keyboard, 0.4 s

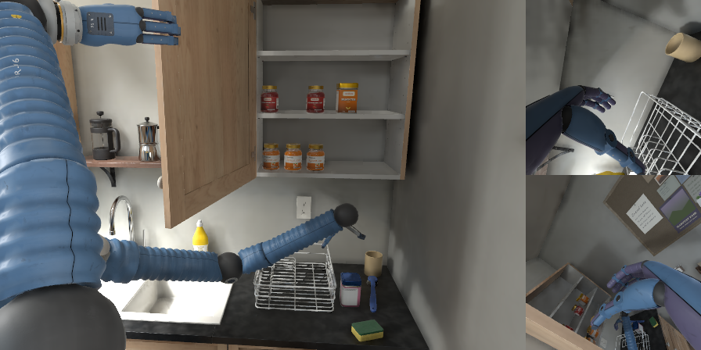R -213 -118 760, 27 -3 96, 96 5 -27, 61, tips 15 4 143, 23 80 142, 6 80 142, -10 81 137. L 262 583 1440, -37 83 43, -29 34 -89, 114, tips 15 23 140, 23 -106 142, 6 -106 142, -11 -107 137. Camera 1762, 0 22 97, 100 0 0

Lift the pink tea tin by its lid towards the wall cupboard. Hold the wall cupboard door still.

R> a26 f3 w39 k1 e2 l1 L> d36 f45 s37 k9 q11 j1 x1
